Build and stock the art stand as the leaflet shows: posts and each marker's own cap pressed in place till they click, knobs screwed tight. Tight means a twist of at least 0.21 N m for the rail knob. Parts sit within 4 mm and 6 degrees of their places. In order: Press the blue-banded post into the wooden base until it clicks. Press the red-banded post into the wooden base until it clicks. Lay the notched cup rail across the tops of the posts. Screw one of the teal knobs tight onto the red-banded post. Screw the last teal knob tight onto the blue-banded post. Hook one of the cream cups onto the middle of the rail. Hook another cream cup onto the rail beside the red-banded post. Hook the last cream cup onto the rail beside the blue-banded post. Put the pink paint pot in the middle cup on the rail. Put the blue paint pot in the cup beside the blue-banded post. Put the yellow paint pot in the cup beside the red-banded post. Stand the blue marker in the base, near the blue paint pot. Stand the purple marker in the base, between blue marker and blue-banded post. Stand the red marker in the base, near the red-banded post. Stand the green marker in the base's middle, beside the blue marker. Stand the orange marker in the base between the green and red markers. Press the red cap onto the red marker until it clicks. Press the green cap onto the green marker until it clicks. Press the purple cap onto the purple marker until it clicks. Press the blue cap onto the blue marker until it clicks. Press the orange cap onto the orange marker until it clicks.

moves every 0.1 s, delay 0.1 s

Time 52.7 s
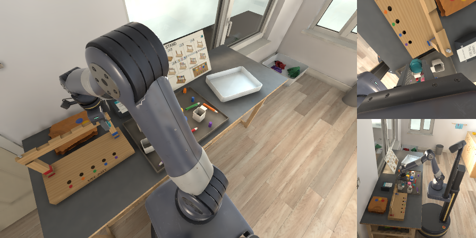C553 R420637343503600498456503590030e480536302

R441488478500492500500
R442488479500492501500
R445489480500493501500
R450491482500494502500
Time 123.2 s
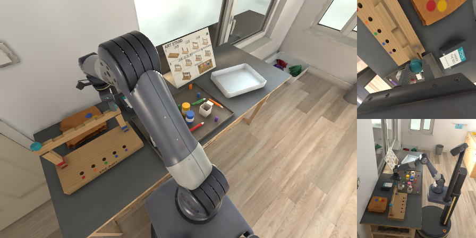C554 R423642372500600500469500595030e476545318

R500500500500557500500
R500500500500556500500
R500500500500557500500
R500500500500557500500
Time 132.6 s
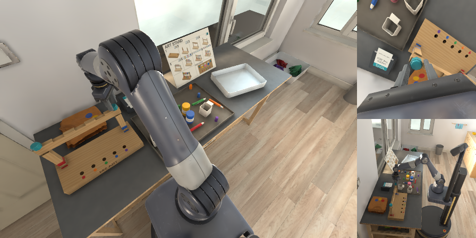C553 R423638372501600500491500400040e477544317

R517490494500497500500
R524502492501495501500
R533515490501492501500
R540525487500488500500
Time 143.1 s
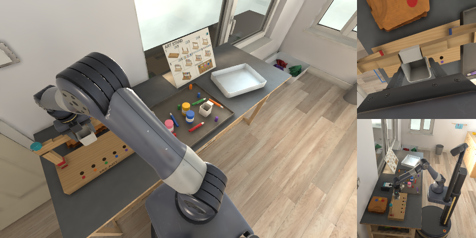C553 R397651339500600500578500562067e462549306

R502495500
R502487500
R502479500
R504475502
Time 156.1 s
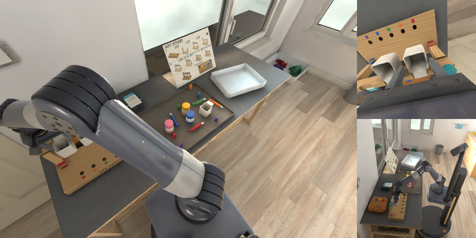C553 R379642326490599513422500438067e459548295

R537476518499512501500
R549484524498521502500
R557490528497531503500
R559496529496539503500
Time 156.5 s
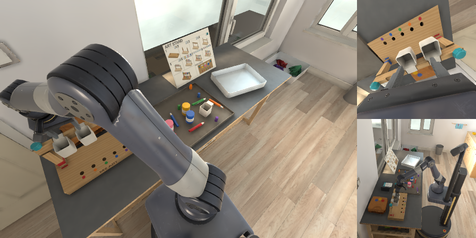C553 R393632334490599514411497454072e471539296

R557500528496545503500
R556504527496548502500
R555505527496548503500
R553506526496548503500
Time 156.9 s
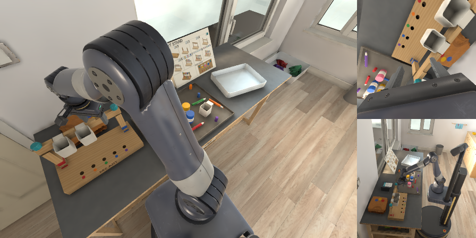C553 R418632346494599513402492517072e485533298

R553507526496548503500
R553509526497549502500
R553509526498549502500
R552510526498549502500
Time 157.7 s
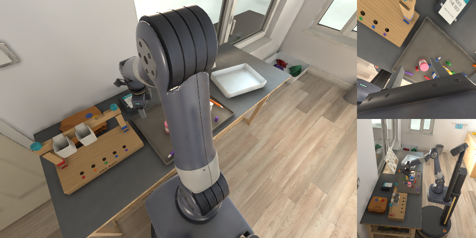C553 R463640368500600508508492599072e499531305

R552514526499549502500
R550514526499548502500
R551514525499549502500
R550515525499548501500
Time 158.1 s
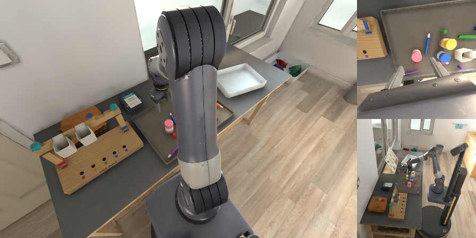C553 R485646379501600505572496569072e505533314

R550516525499548501500
R550517525499549501500
R551518525500548501500
R552520526500546501500
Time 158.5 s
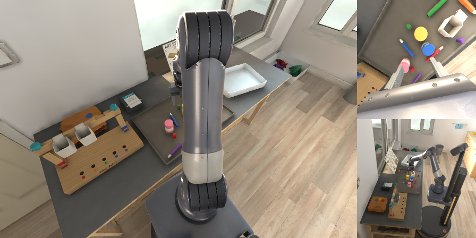C554 R507653390501600502600499503072e512538325

R552522527499542501500
R551524526499534500500
R546524523500524500500
R537523519501515500500
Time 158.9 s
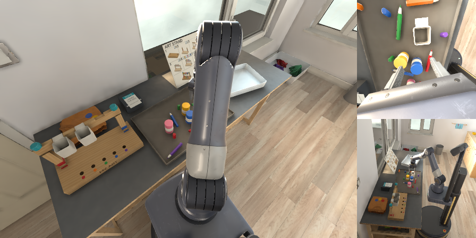C554 R529663401500600500583500444072e523548337

R527521514501508499500
R516518509500503499500
R508513504
hold
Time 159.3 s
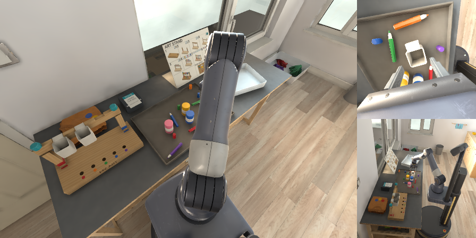C554 R542672407500600500573500432072e530557345

hold
R500499499
hold
hold
hold
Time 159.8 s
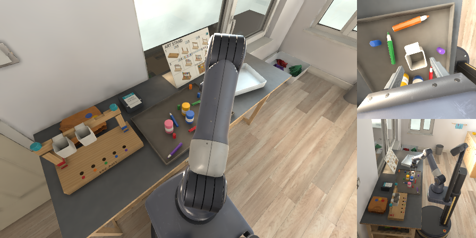C554 R543674407500600500573500432072e530558346

R499500499
R498500499
hold
hold
R500508499
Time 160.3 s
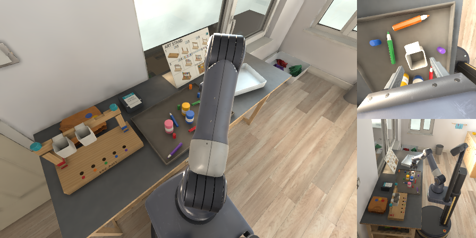C554 R542674407500600500573500432072e530558346

R499518498
R499524498
R500524499
R500521500
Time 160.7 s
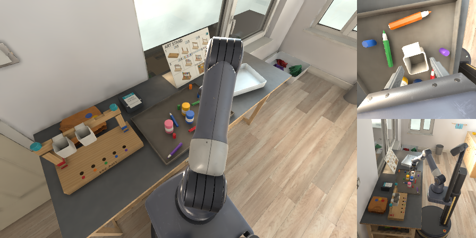C554 R542682407500600500573500432072e530561348

R500516500
R500508499
R500502499
hold
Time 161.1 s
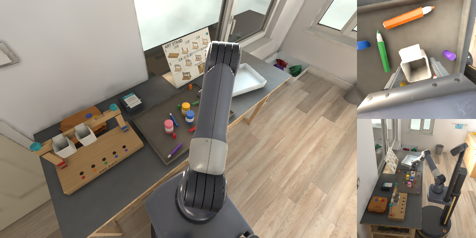C554 R542688407500600499573500432072e531566351

R500499499501500500481
hold
R500499499500500500500
hold
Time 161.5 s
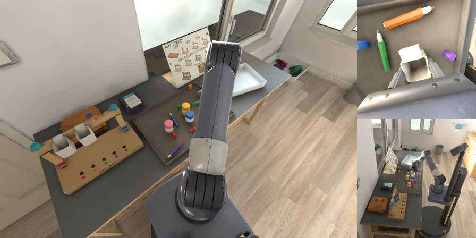C554 R542688407500600500573500432058e531565351

hold
hold
R500490499500500500493
R498478499500500500504
R492466495500499500500
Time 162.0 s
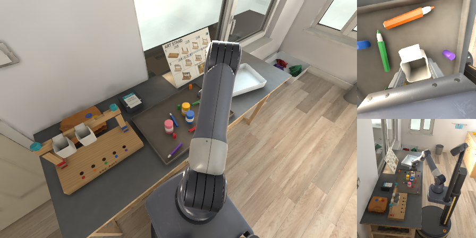C554 R542686407500600500573500432058e531564351

R484459489500497500500
R473455482500493500500
R463457475500489500500
R457462472500485500500
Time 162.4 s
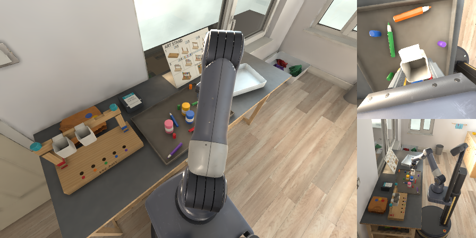C554 R535670403500600500577500436058e526552342

R454468470499482500500
R451471469499480500500
R450474469499480500500
R449476469499480501500
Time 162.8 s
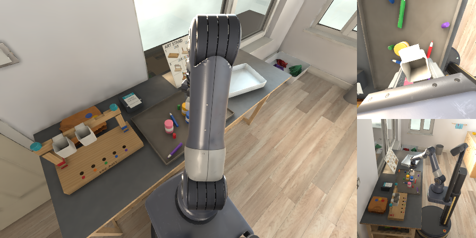C554 R516655391501600501591499458058e516539327

R448478469500479501500
R448480470500480500500
R447482470499480500500
R446484470499479501500
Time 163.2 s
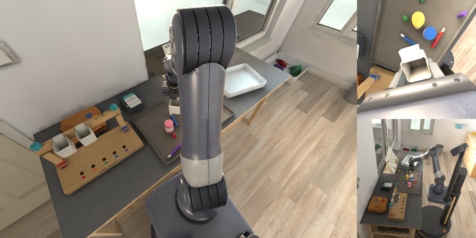C553 R493645378501600501599499486058e508533313

R444485470499479501500
R444487471499479500500
R444489472500480501500
R443490473500480501500
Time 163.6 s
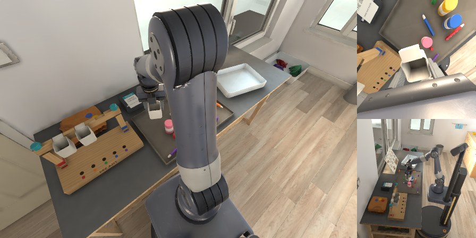C553 R469639365501600500598499517058e502530305

R442492474500479501500
R441496476499480500500
R440499479499482500500
R441504483499485501500
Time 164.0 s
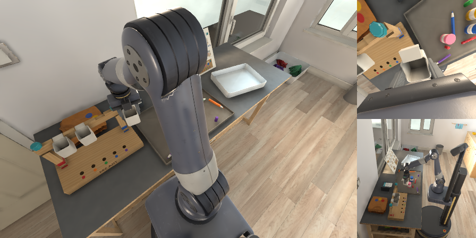C553 R445636354501600501589499546058e493531302

R445508489500488501500
R456513497500493501500
R466515503500496501500
R478514507
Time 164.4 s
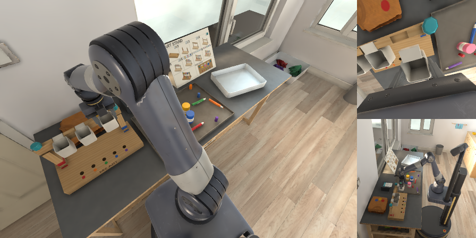C553 R422639349501600500579499561058e480537305

R488511507
R496506504
hold
R501499500
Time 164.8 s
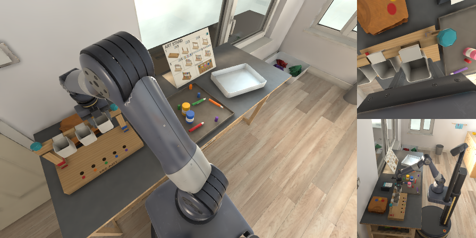C553 R415644351500600500578500562058e474541308

hold
hold
hold
R502499500
hold
R502499500
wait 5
R501500501
R499500503
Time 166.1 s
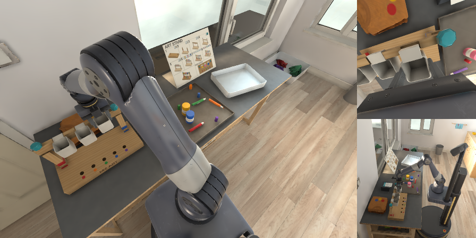C553 R415644352500600500579500562058e474541308

R498501504
R499503503
R499504502
R500504501
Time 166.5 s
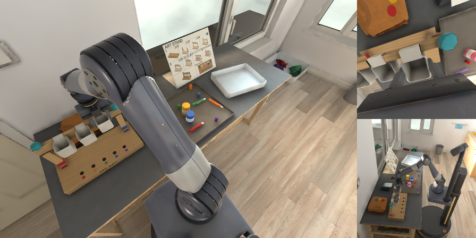C553 R414645353500600500579500562058e473542309

R501504501
R501505500
R501505500
R501505500
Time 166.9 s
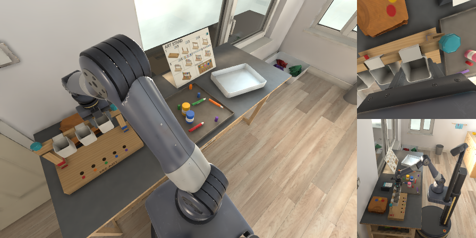C553 R414647353500600500578500562058e472543310

R501505500
R501505500
R501505500
R501505500
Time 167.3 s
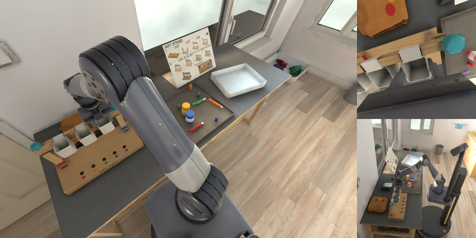C553 R414650353500600500578500562058e471544311

R501505500
R501505500
R501499500
hold
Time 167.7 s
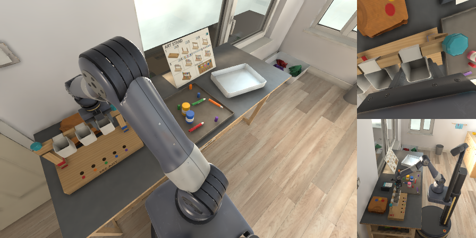C553 R414651354499600501578500562058e471545311

R501499500
hold
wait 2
R501499500500500500510
R501499500500500500509
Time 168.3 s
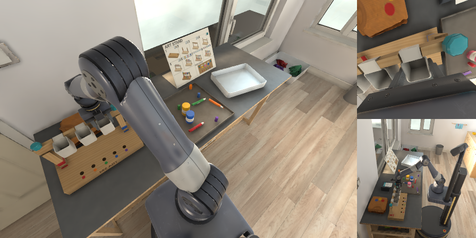C553 R414651353500600500578500562058e471545311

hold
hold
R501495499
R501486499
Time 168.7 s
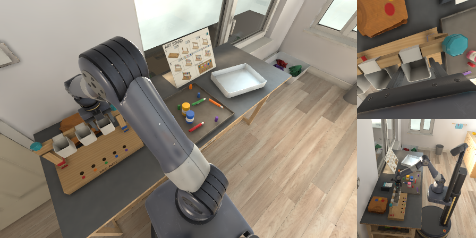C553 R414651353500600500578500562067e471545311

R502477500
R505472501
R512474503500500500496
R523480507
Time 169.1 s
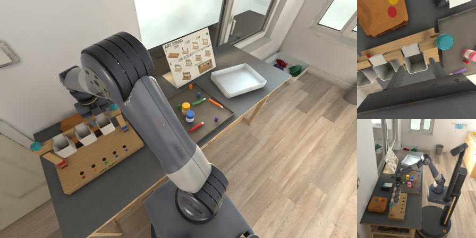C553 R415641354500600500578500562067e474542309

R537490511500500499500
R550500514500499498500
R558508516499498497500
R560513517498498496500
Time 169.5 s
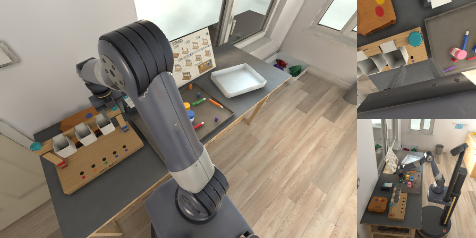C553 R432639359502600500578498563063e483537308

R560518517497498495500
R559522516497498496500
R558525516497498496500
R556527515496498497500
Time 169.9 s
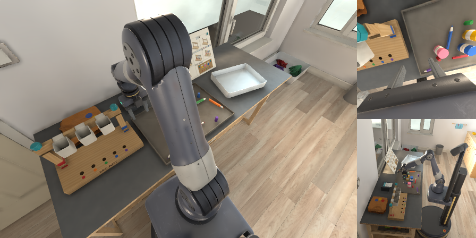C553 R458647366507600496576497565063e491536312

R553529514496498497500
R548531513496498497500
R540531511496498498500
R530530508497499499500
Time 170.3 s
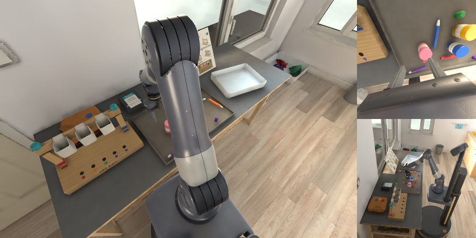C554 R479660372511599489574499568063e496540323

R520526505
R511519502
R505512501
R502505500
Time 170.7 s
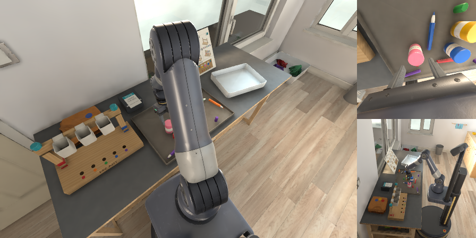C554 R487670374512598487573500568063e497545331

R500501500500500500500
R500499499
hold
hold
hold
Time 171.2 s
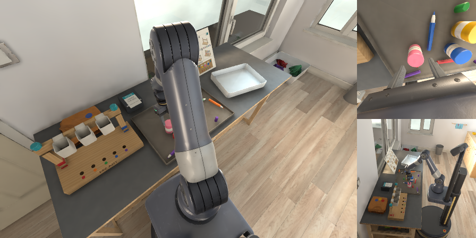C554 R487671374512598487573500568063e497546332

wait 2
R499509499
R499519499
R500521499
R501517499
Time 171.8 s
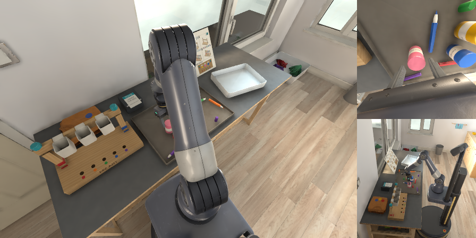C554 R487676373512598487573500568063e496548334

R501510499
hold
hold
R500499500500500500481
